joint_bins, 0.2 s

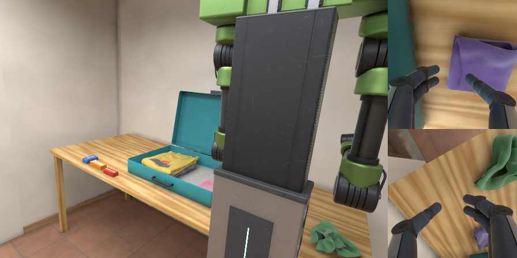R joints -3 -11 119 -16 -66 -156, 471 -228 202, 9 0 -100, -94 34 -8, 38, tips 0 -28 146, 12 27 146, -12 27 146. L joints 4 -3 92 35 -93 84, 441 195 74, 1 8 -100, -5 -100 -8, 46, tips 0 32 146, 12 -31 147, -12 -31 147. Torso joints 760. Base. Camera -706 -159 636, 80 55 -23, 57 -82 6

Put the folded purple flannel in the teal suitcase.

128 128 128 128 128 128 76 128 128 128 128 128 128 128 128 128 111 127 137 126 131 146 96 128 128 128 128 127 128 128 128 128 128 128 128 128
